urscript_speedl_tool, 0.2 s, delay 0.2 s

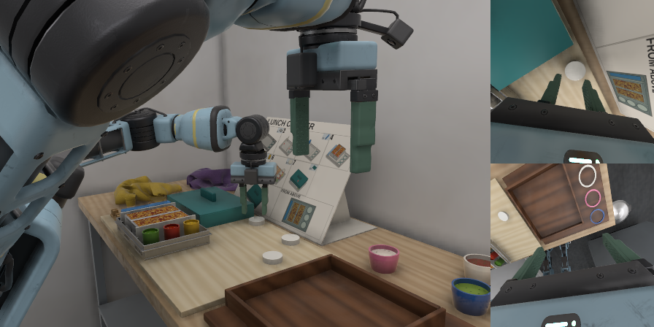R 94 85 465, 0 100 0, 39 0 -92, 110. L 13 325 994, -1 100 0, 98 1 -19, 41. Base. Camera 380, -1 20 98, 100 3 0

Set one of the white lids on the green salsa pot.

speedl(in_tool([0.000, 0.000, 0.000, 0.00, 0.00, 0.00]), a=5) # right
rq_move(0) # right
speedl(in_tool([0.002, 0.000, 0.000, 0.00, 0.00, 0.00]), a=5) # left
rq_move(159) # left
set_base([0.000, 0.000, 0.00])
